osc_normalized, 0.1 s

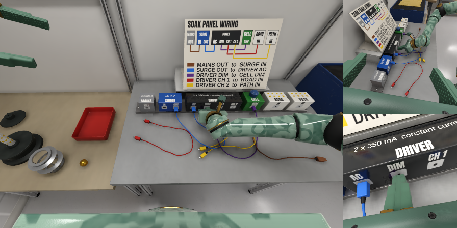R 546 -175 55, 83 -6 -55, -5 -100 2, 0. L 422 287 432, 23 -89 -39, -96 -16 -22, 110. Base. Head 0 52. Camera 123 0 564, 62 0 -79, 0 -100 0

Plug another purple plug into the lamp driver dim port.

[0.005, 0.000, 0.001, 0.000, 0.000, 0.000, 1.00, 0.000, 0.000, 0.000, 0.000, 0.000, 0.000, -1.00, 0.000, 0.000, 0.000, 0.000, 0.000]
